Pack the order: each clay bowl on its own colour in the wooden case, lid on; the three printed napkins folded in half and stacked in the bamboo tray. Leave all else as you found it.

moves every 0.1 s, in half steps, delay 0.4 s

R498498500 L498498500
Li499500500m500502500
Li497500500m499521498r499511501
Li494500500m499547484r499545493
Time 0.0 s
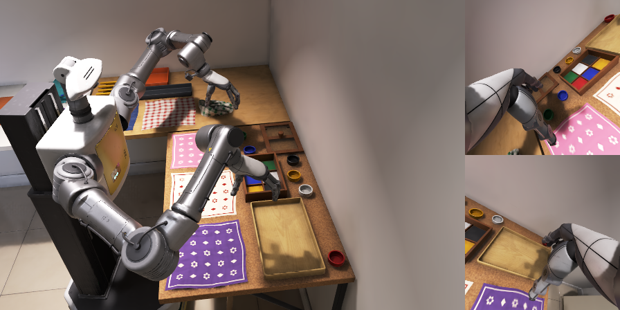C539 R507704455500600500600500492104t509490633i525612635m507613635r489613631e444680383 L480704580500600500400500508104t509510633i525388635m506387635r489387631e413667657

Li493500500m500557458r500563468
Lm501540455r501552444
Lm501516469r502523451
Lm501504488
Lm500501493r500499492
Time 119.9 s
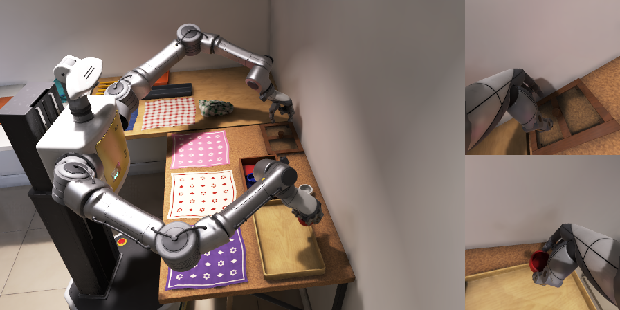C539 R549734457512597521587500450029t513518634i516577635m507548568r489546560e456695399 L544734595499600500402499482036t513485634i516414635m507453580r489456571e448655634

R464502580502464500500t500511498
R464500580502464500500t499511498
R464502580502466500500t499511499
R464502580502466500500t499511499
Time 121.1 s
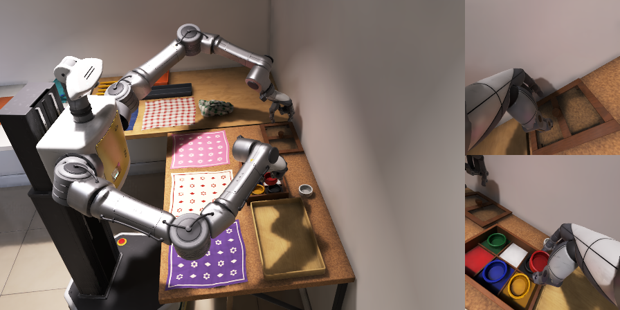C539 R525735507493597523596500527029t513518634i516577635m507548568r489546560e463701412 L544734595499600500402499482036t513485634i516414635m507453580r489456571e448655634

R464502578502466500500t499511498
R470510568502470500500t499511498
R474520553502476500500t499511499i502489498
R483524530500486500500t499511499
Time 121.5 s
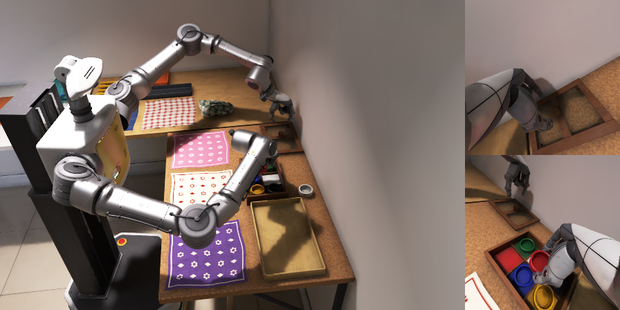C539 R517736525487597520586501552029t513518634i516577635m507548568r489546560e466703423 L544734595499600500402499482036t513485634i516414635m507453580r489456571e448655634

R493522509t499511499
R496512499t499511498
R498504498t499511498
Rt499511498
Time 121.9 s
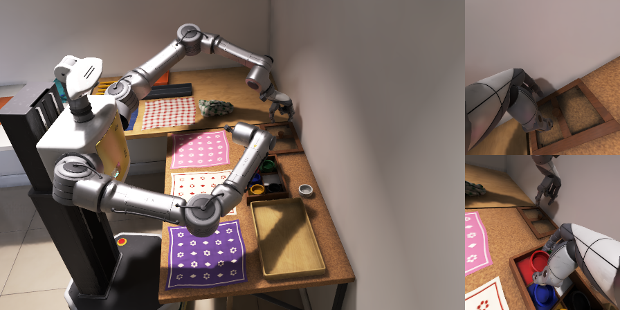C539 R510739540482597517572501570029t513518634i516577635m507548568r489546560e469706434 L544734595499600500402499482036t513485634i516414635m507453580r489456571e448655634

Rt499511499
Rt499511499
Rt499511499
R498500498t499511498
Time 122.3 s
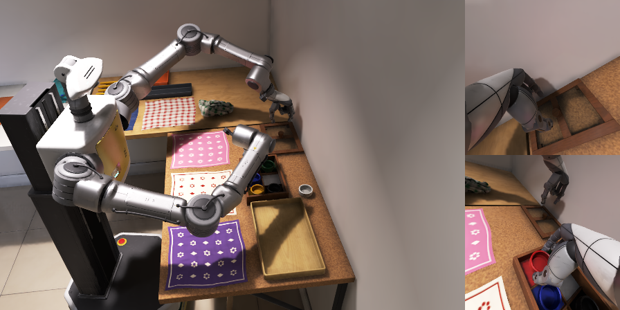C539 R510742541482597516570501571029t513518634i517577636m507548568r489546560e468708436 L544734595499600500402499482036t513485634i516414635m507453580r489456571e448655633

R498504498t499511498
R498508498502500498500t499511498
R498510498t499511499
R496508497t499511499
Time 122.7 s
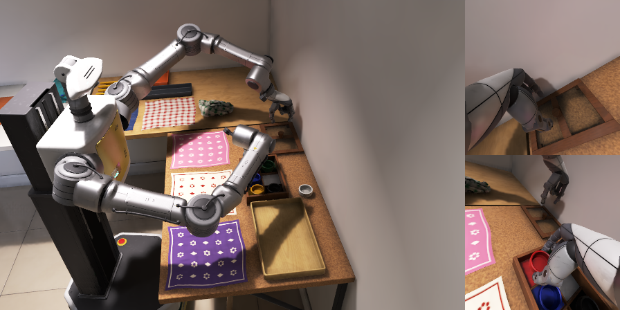C539 R510742541482597516570501571029t513518634i517577636m507548568r489546560e468708436 L544734595499600500402499482036t513485634i516414635m507453580r489456571e448655634

R496508497t499511499e497516506
R498510498t499511498
R498510498t499511498
R498508498t499511498
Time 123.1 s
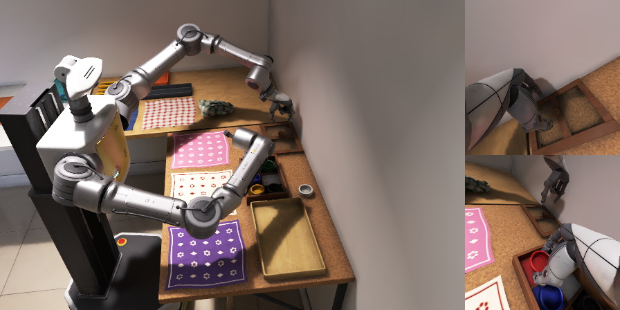C539 R510745541483597517570500571029t513518634i517577636m507548568r489546560e468709435 L544734595499600500402499482036t513485634i516414635m507453580r489456571e448655634

R498508498t499511499
R498508498t499511499
R498510498t499511499
R498510498t499511498
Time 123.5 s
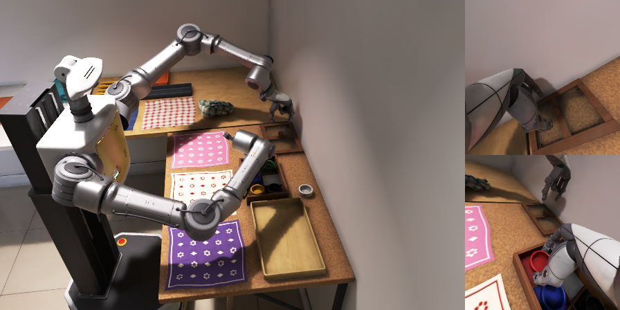C539 R510747541483597517570500571029t513518634i517577636m507548568r489546560e467712435 L544734595499600500402499482036t513485634i516414635m507453580r489456571e448655634

R498510498t499511498
R498510498t499511498
R498508498t499511499
Rt499511499
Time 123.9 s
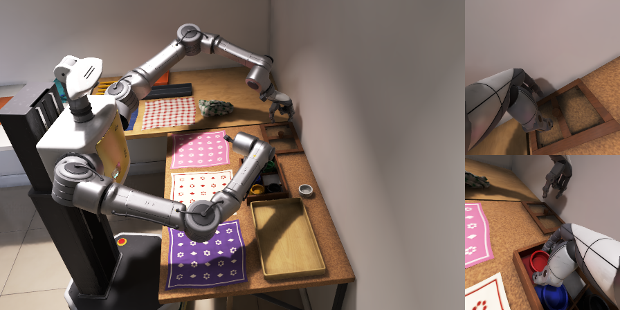C539 R510750541483597517570500571029t513518634i517577636m507548568r489546560e467713435 L544734595499600500402499482036t513485634i516414635m507453580r489456571e448655634

R498500500t499511499
Rt499511498
Rt500511498
Rt500511498
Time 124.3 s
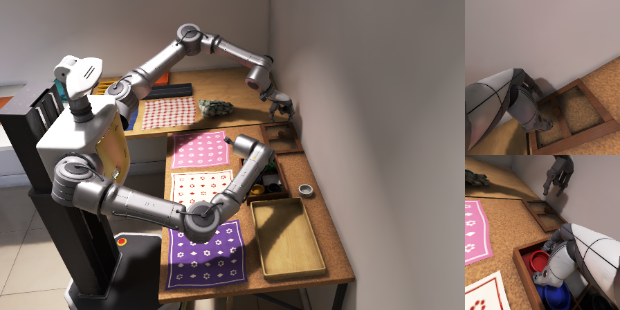C539 R510752541483597517570500571029t513518634i517577636m507548568r489546560e466714435 L544734595499600500402499482036t513485634i516414635m507453580r489456571e448655634

Rt500511499
R496498497t499506499i500495499
Rt500500501i500499500
R496498497t500499500i500501500
R496496497
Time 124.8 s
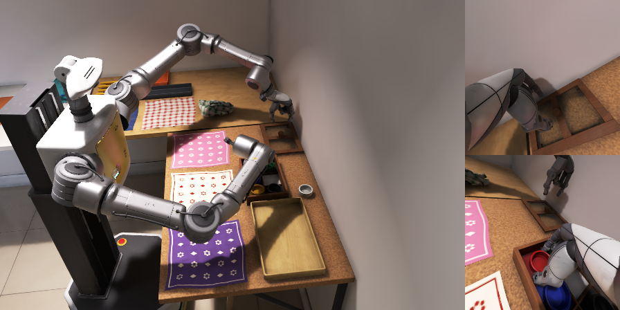C539 R510752541483597517570500571029t513518634i517577636m507548568r489546560e466714435 L544734595499600500402499482036t513485634i516414635m507453580r489456571e448655634

Rt500500499i500501500
R498494498t500499500i500501500
R498494498t499495500i500505500m500500501r500500501
R498494498t499496500i500507500m500499506r500498505
R498492498t500498500r500499506
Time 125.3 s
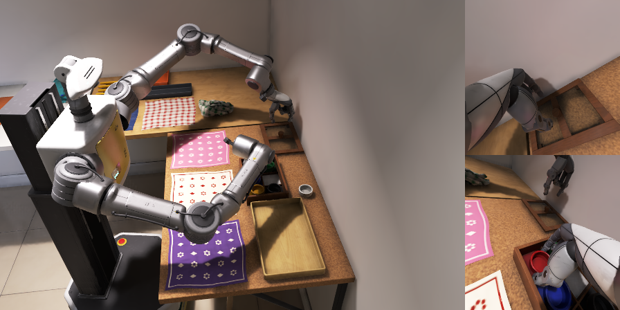C539 R510752541483597517570500571032t513516634i517579636m507548568r489546560e466714435 L544734595499600500402499482036t513485634i516414635m507453580r489456571e448655634

R498492498t500501500m500500507r500499506
R498492498t501503500m500500506r500499506
R498492498m500500505
R498490498m500500503r500499503
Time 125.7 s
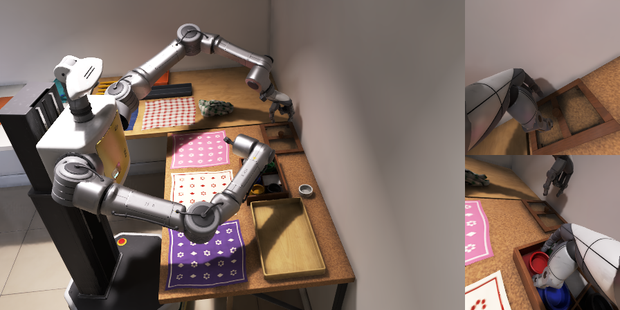C539 R510751540483597517570500571038t512512634i517585636m507547571r489545563e467714435 L544734595499600500402499482036t513485634i516414635m507453580r489456571e448655634

R498490498m500500502
R498488498
R498488498
R498486498
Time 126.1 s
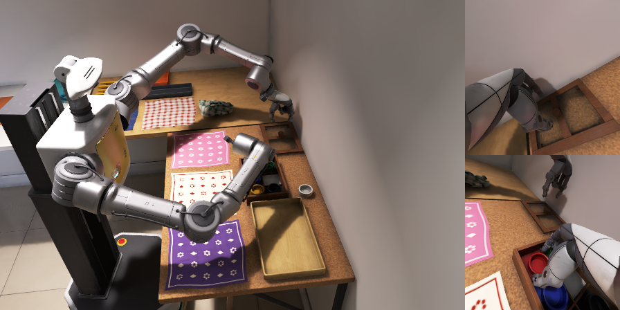C539 R510750540483597517570500571036t513515634i517586636m507547579r489544570e467713435 L544734595499600500402499482036t513485634i516414635m507453580r489456571e448655634

R498486498
R498486500
R498488500
hold
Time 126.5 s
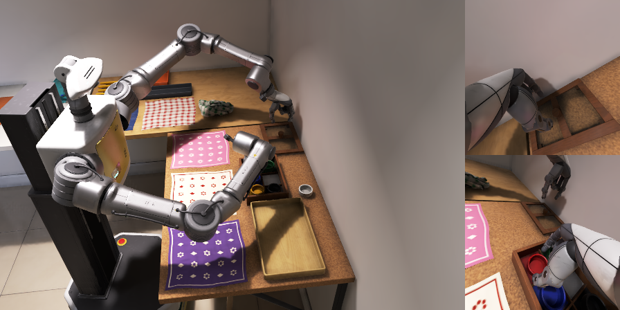C539 R510748540483597517570500571036t513515634i517586636m507547580r489543571e467712435 L544734595499600500402499482036t513485634i516414635m507453580r489456571e448655634

R498496498
hold
hold
R498490498t500498501i500503500
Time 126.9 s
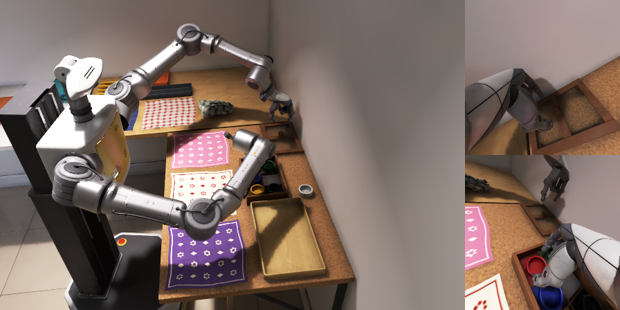C539 R510746540483597517570500571036t513515634i517586636m507547580r489543571e467711435 L544734595499600500402499482036t513485634i516414635m507453580r489456571e448655634

R499480496500502498500t500497501i500504500
R503468494500504498500t500497500
R507460491500506500500
R516470484502516500500
R524488477502524500500
R528498476502526500500
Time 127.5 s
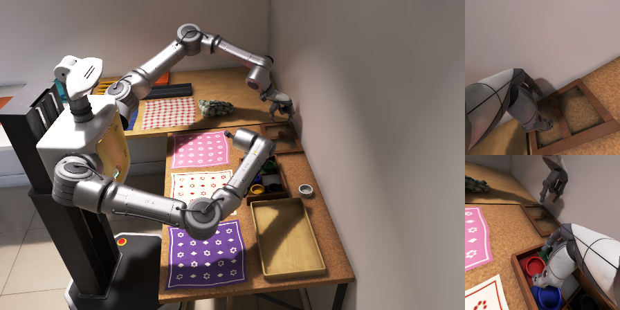C539 R511744540483597517571500571039t512513634i517589636m507547580r489543571e468709434 L544734595499600500402499482036t513485634i516414635m507453580r489456571e448655634

R528498476500526500500
R528498476500528500500
R528498478500528498500
R528498478500526498500e500500500
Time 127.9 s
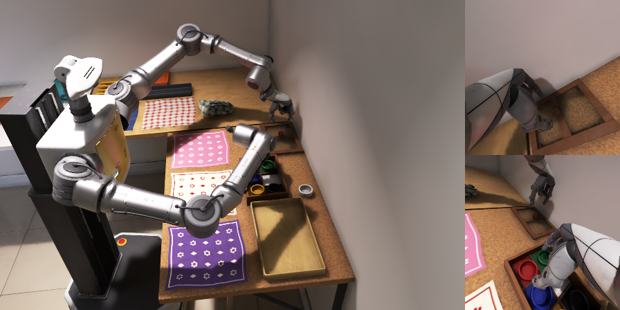C539 R514738537485597520578499562041t512512634i517590636m507547580r489543571e468705432 L544734595499600500402499482036t513485634i516414635m507453580r489456571e448655634

R526496477500526500500
R526498476502528500500
R528498476500528498500
R528498478500528498500
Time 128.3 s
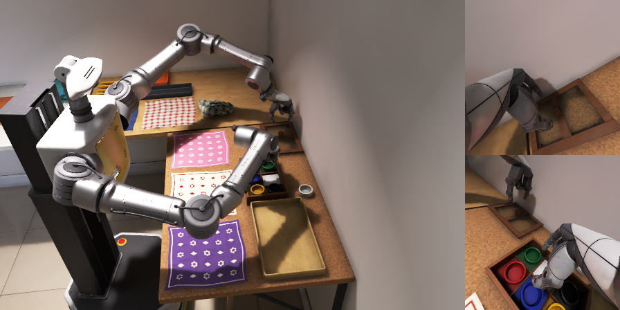C539 R521738533489597523589499545041t512511634i517590636m507547580r489543571e468703430 L544734595499600500402499482036t513485634i516414635m507453580r489456571e448655634

R528498478500526500500
R526498477500526500500
R526498477500528498500
R528498478500528498500
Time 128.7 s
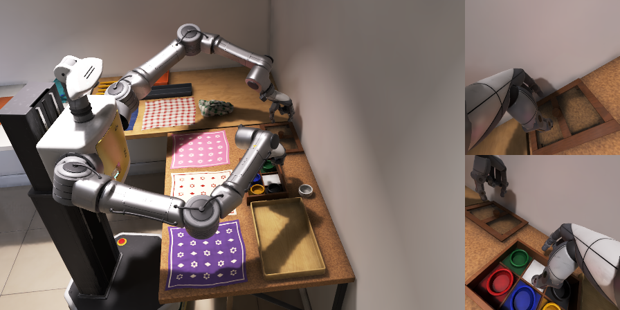C539 R528738528494597526596499526041t512511634i517590636m507547580r489543571e468702430 L544734595499600500402499482036t513485634i516414635m507453580r489456571e448655634

R528498478502526500500
R526498477502526500500
R526498477500528498500
R528498478500528500500
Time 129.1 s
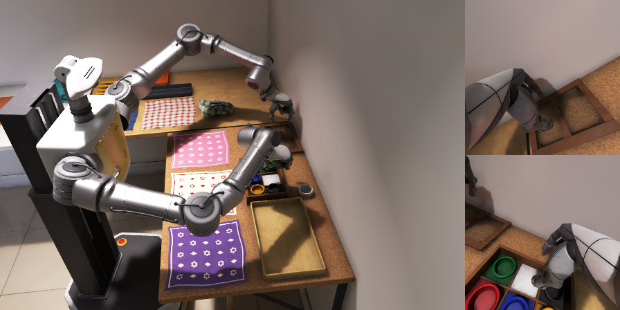C539 R535738523500596527600499506041t512511634i517590636m507547580r489543571e469700430 L544734595499600500402499482036t513485634i516414635m507453580r489456571e448655634

R527496480500526500500
R528498478500526500500e505498523
R526498477500528498500e504502525
R526498477500528498500
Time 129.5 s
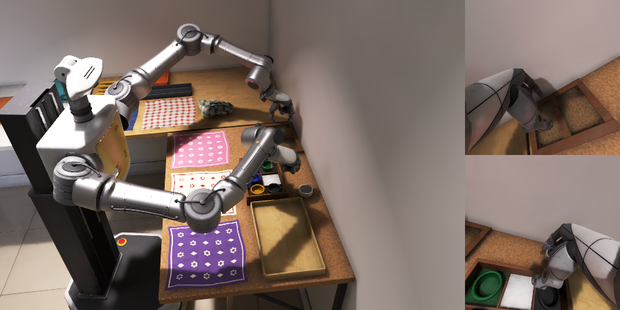C539 R541738519505596527599499485041t512511634i517590636m507547580r489543571e469698432 L544734595499600500402499482036t513485634i516414635m507453580r489456571e448655634

R528498478500528500500
R528498478500526500500
R525498479500526498500
R525502479500528498500
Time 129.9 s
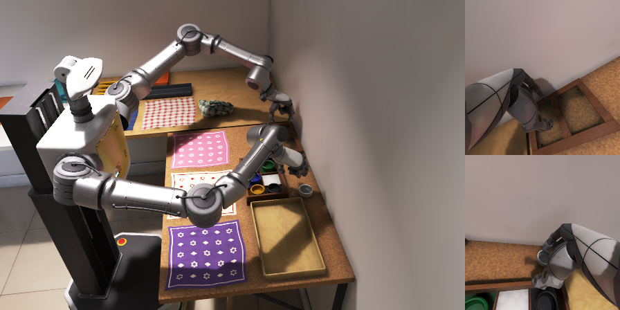C539 R548738514510596526594499466041t512511634i517590636m507547580r489543571e470697436 L544734595499600500402499482036t513485634i516414635m507453580r489456571e448655634

R525510479500526500500
R514526486500516500500
R505540493500506498500
R498536498
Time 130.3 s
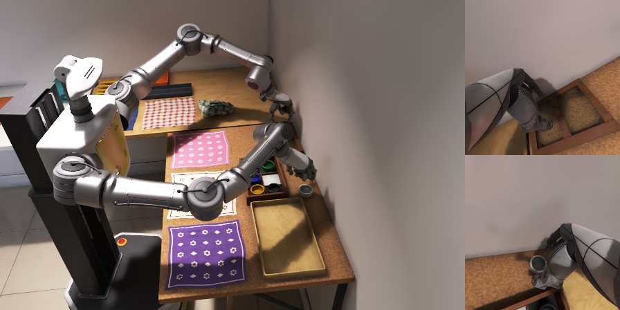C539 R555738510516596524585499448041t512511634i517590636m507547580r489543571e471695441 L544734595499600500402499482036t513485634i516414635m507453580r489456571e448655634

R496522497
R496508499
hold
hold
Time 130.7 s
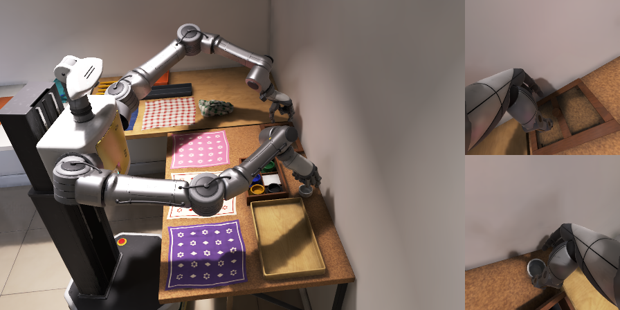C539 R559744507518596522578499437041t512511634i517590636m507547580r489543571e471697445 L544734595499600500402499482036t513485634i516414635m507453580r489456571e448655634

hold
R498498498
R498500498
R498504498
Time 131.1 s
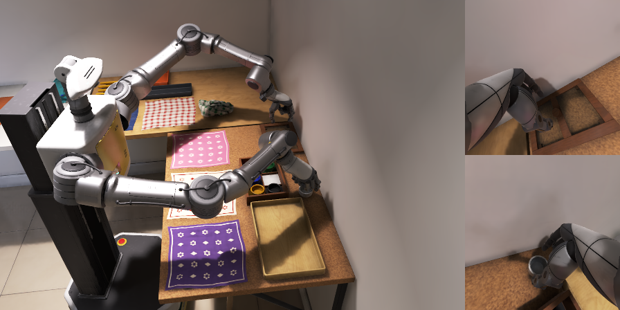C539 R559747507519596522578499437041t512511634i517590636m507547580r489543571e471698445 L544734595499600500402499482036t513485634i516414635m507453580r489456571e448655634

R498506498
R499508496
R497510495
R496510497
R498508498
R498508498
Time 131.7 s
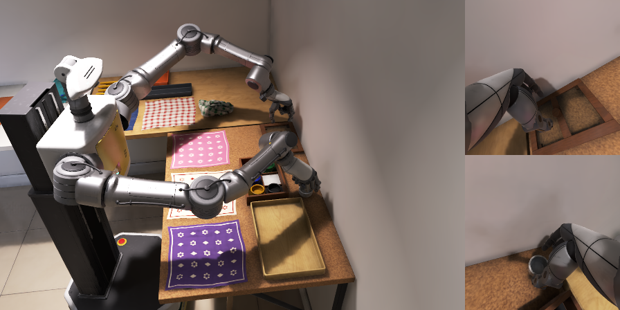C539 R559748507519596522578499437041t512511634i517590636m507547580r489543571e471699445 L544734595499600500402499482036t513485634i516414635m507453580r489456571e448655634

R496510497
R496510499
R498508500
R498506498
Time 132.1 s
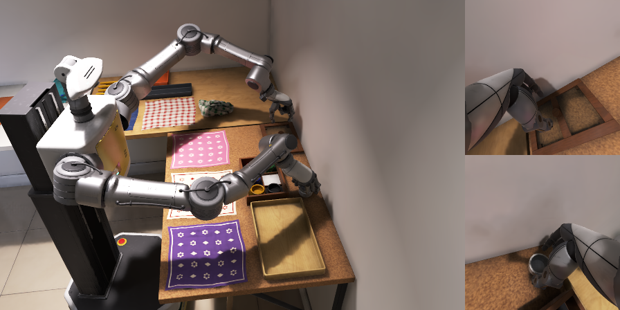C539 R559751507519596522578499437041t512511634i517590636m507547580r489543571e471700445 L544734595499600500402499482036t513485634i516414635m507453580r489456571e448655634

hold
hold
hold
Rt501503500i500497500
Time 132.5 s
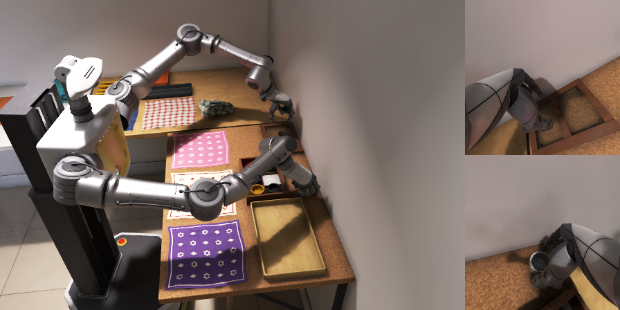C539 R559753507519596522578499437041t512511634i517590636m507547580r489543571e471701446 L544734595499600500402499482036t513485634i516414635m507453580r489456571e448655634

Rt501504500i500496500
Ri500495500
Ri499495500
Rt500502500i499495500
Ri500495500
Rt500502500i500494500
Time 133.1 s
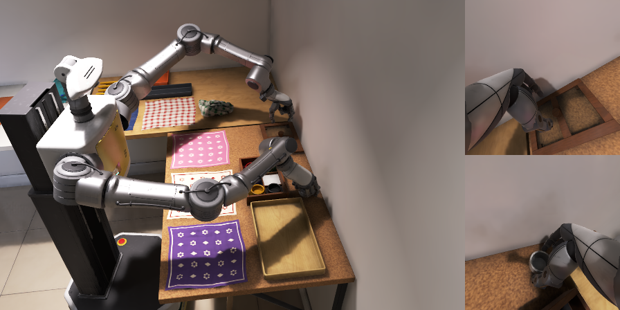C539 R559754507519596522578499437038t513514634i517588636m507547580r489543571e471702446 L544734595499600500402499482036t513485634i516414635m507453580r489456571e448655634

Rt500503500i500494500
Rt500503500i500497500
Rt500502500i501497499
Rt500506499i501492498m500500498r500500498
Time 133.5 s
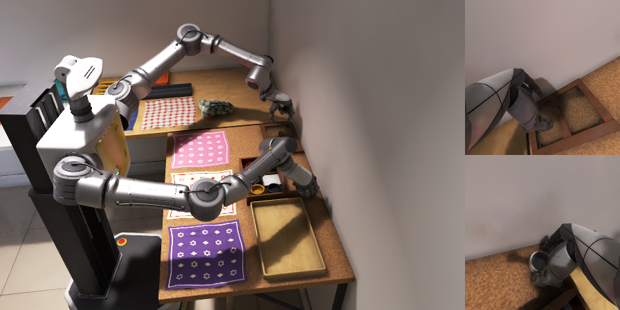C539 R559754507519596522578499437032t513516634i516582636m507547580r489543571e471702446 L544734595499600500402499482036t513485634i516414635m507453580r489456571e448655634

Rt500510499i501489498m500500496r500500497
Rt501510499r500500497
Rt501511499m500500497r500500497
Rt501511499m500500497r500500497
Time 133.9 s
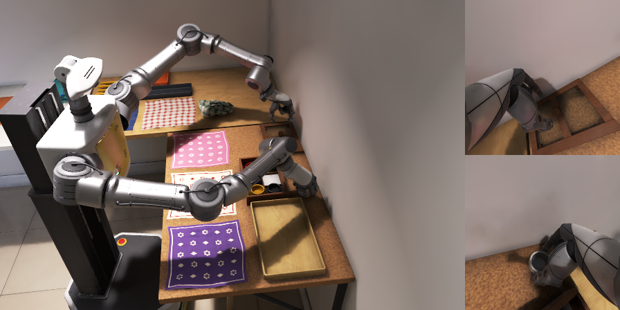C539 R559754507519596522578499437030t513517634i517578635m507547580r489543571e471701446 L544734595499600500402499482036t513485634i516414635m507453580r489456571e448655634

Rt501511499i501490498m500500497r500500497
Rt501510499m500500497r500501497
R496494499t501510499m500500497r500501497
R496486499
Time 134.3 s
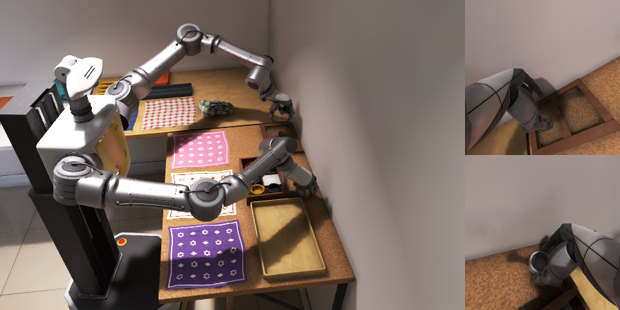C539 R559754507519596522578499437029t513517634i516577635m507547576r489543567e471702446 L544734595499600500402499482036t513485634i516414635m507453580r489456571e448655634

R498470498t501511498m500500497r500501498
R498456498t501511498m500500497r500501498e503488507
R494442499t501510499m500501497r500501498
R490434503
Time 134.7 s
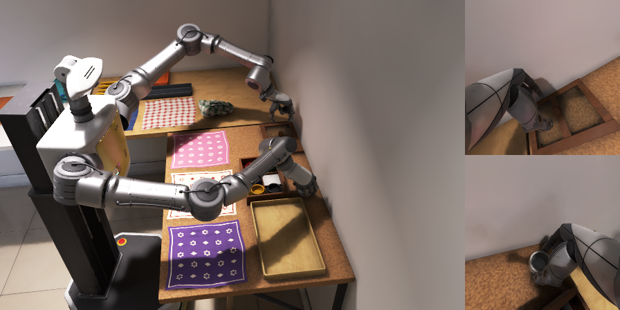C539 R559753507519596522578499437029t513517634i516577635m507547572r489544563e471701446 L544734595499600500402499482036t513485634i516414635m507453580r489456571e448655634

R474442512500502500500
R454464526
R443482532500502500500
R438494533500504502500
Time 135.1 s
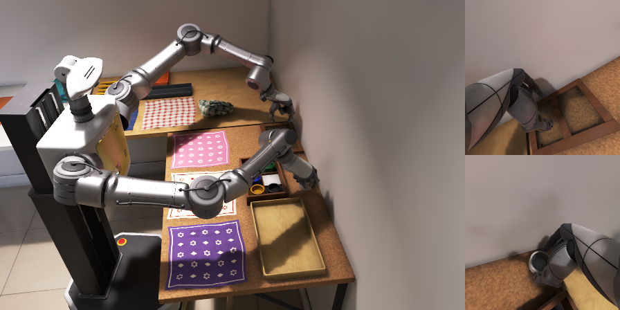C539 R559743507519596522578499437029t513517634i516577635m507548568r489545561e471698445 L544734595499600500402499482036t513485634i516414635m507453580r489456571e448655634

R437498533
R434498535502502502500
R434500535502502500500e502494514
R436500535500504502500e502482514
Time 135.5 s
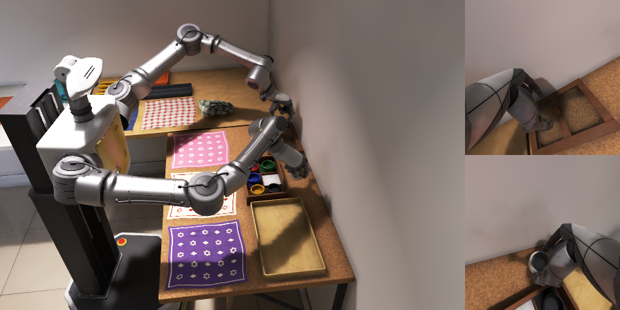C539 R549737513520596522577499436029t513517634i516577635m507548568r489545560e471694444 L544734595499600500402499482036t513485634i516414635m507453580r489456571e448655634

R443506530e503476521
R456516524500502502500e502488516
R472520514
R487520504
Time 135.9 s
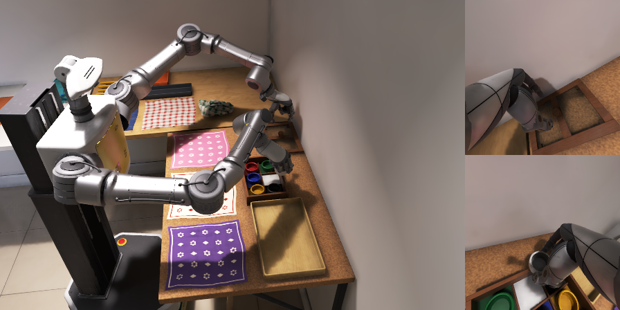C539 R535737520520595522575500434029t513517634i516577635m507548568r489545560e472693445 L544734595499600500402499482036t513485634i516414635m507453580r489456571e448655634

R496514499
R498504498
hold
hold
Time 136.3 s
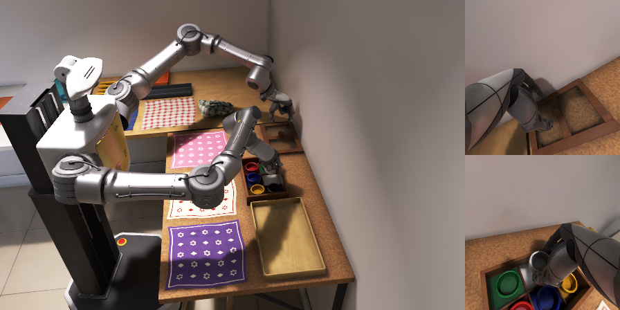C539 R528740525520596522574500433029t513517634i516577635m507548568r489545560e472690448 L544734595499600500402499482036t513485634i516414635m507453580r489456571e448655634

hold
R498498498
R498500498
R498504498
R498508498
R498508500
R498508500
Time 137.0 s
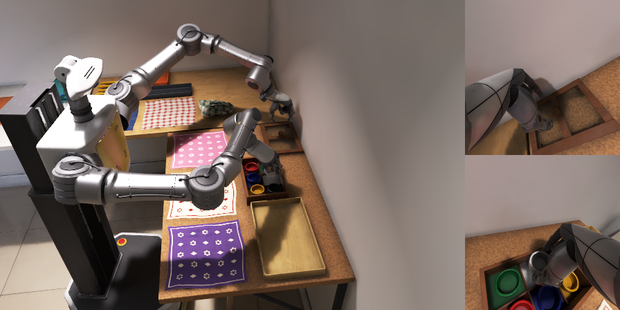C539 R528742525519596522574500433029t513517634i516577635m507548568r489545560e472691448 L544734595499600500402499482036t513485634i516414635m507453580r489456571e448655634

R496510497
R496510497
R498508498
R498508498
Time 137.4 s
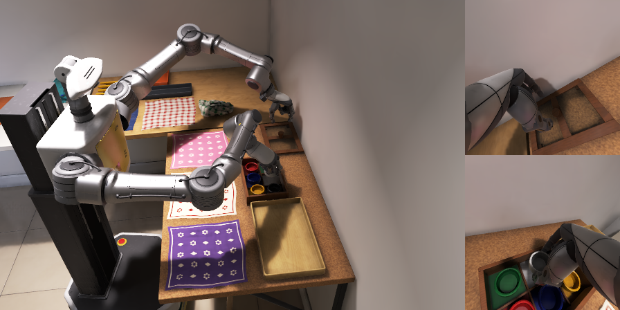C539 R528744525519596522574500433029t513517634i516577635m507548568r489545560e472692448 L544734595499600500402499482036t513485634i516414635m507453580r489456571e448655634

R498510498
R498510498
R498508498
R496508497
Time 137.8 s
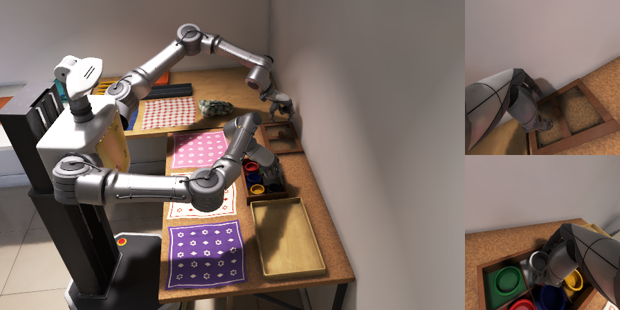C539 R528746525519596522574500433029t513517634i516577635m507548568r489545560e472694448 L544734595499600500402499482036t513485634i516414635m507453580r489456571e448655634

R496510499
R498510500
R498508498
R498504498
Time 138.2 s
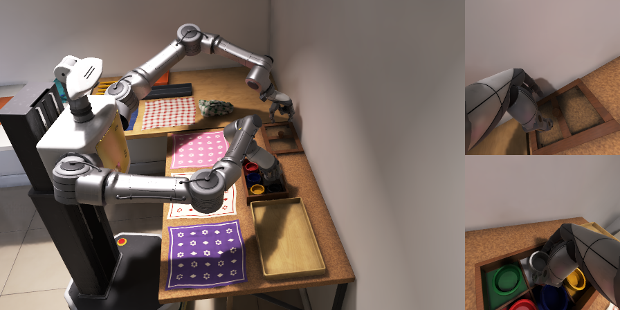C539 R528749525519596522574500433029t513517634i516577635m507548568r489545560e472695448 L544734595499600500402499482036t513485634i516414635m507453580r489456571e448655634

R498502498
hold
hold
R496498499t501510499i501492499r500501500
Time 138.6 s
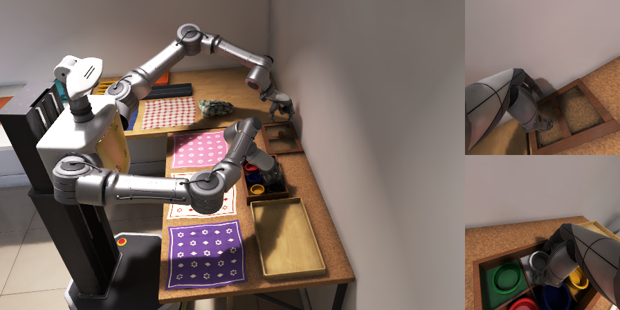C539 R528751525519596522574500433029t513517634i516577635m507548568r489545560e471696448 L544734595499600500402499482036t513485634i516414635m507453580r489456571e448655634

R494498501t500504500i500496500
Rt500499500i500500499r500499500
R498496500i500500499r500499500
R498494498t500499500i500501500
R496494497
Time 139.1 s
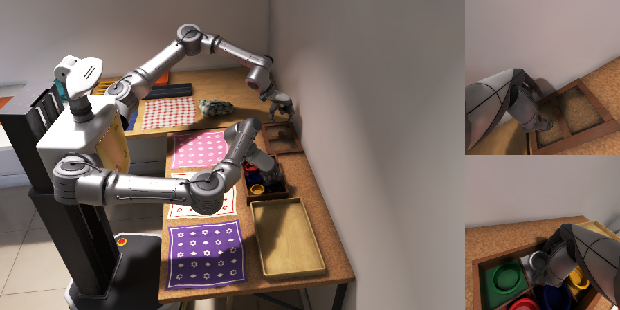C539 R528752525519596522574500433029t513517634i516577635m507548568r489546560e471697448 L544734595499600500402499482036t513485634i516414635m507453580r489456571e448655634

R496492497t500498500i500502500
R498492498t499496500i500505500m500499502r500500502
R498492498i500507500m500499506r500499506
R498492498t500499500m500498508r500498508
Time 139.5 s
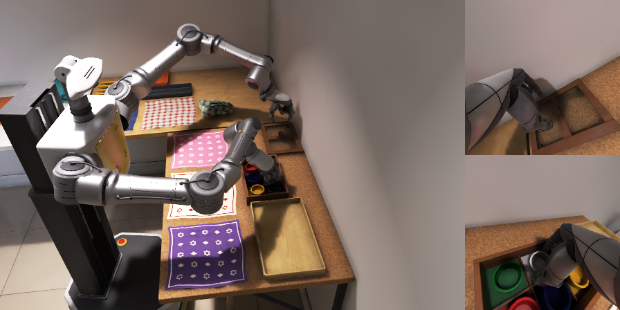C539 R527751525519596522574500433032t513516634i516579635m507548568r489545560e471696448 L544734595499600500402499482036t513485634i516414635m507453580r489456571e448655634

R498492498t500501500m500499508r500499506
R498492498t500503500m500500506r500500505
R496490497r500500503
R496488497m500501502
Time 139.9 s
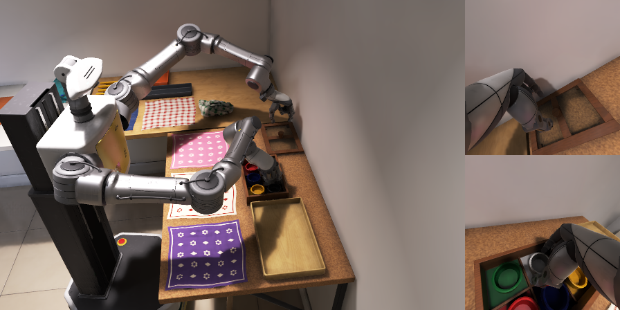C539 R527750525519596522574500433037t512512634i516584635m507547570r489545563e472696448 L544734595499600500402499482036t513485634i516414635m507453580r489456571e448655634

R496488497
R498488498
R498486498
R496486497
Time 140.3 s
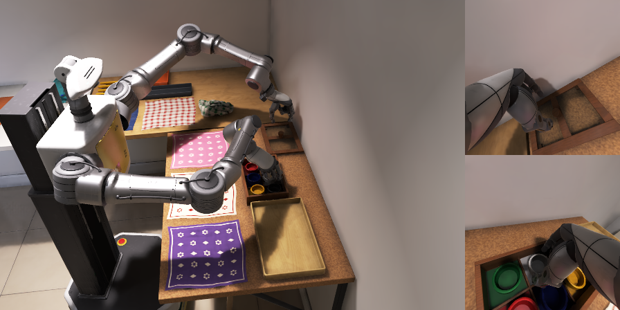C539 R527749525519596522574500433036t513514634i516587635m507547579r489544570e472695448 L544734595499600500402499482036t513485634i516414635m507453580r489456571e448655634

R496488497
R496492497
R496494497
hold
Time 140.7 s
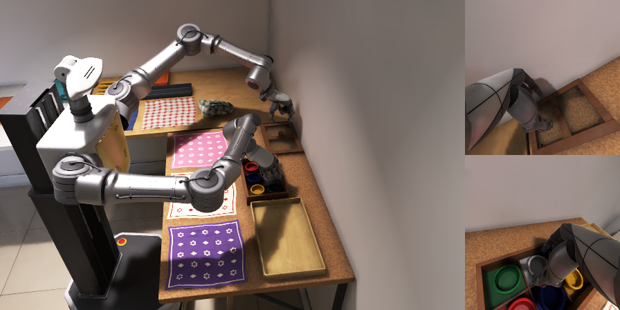C539 R527747524519596522574500433036t513515634i516587635m507547580r489543571e472693448 L544734595499600500402499482036t513485634i516414635m507453580r489456571e448655634

hold
hold
Li500498501m500500501
Lt499506501i501492501m499499512r500501506
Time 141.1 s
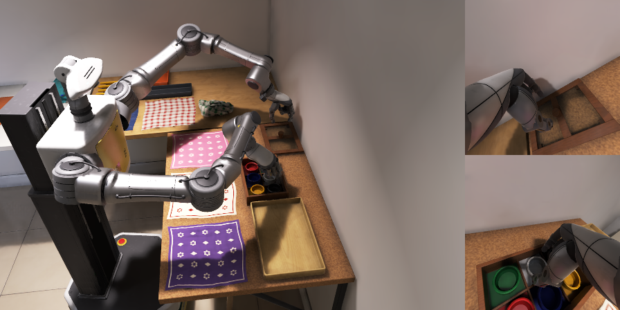C539 R527745524519596522574500433036t513515634i516587635m507547580r489543571e472693447 L544734595499600500402499482036t513485634i516414635m507453580r489456571e448655634

Lt498514501i504485501m498488534r499498528
Lt497521499i506479499m499456549r498477552
Lt497518498i506486499m500443540r498438551
Li505491498m502455517r500440529
Lm502477501r501457505
Lm501488500r501482498
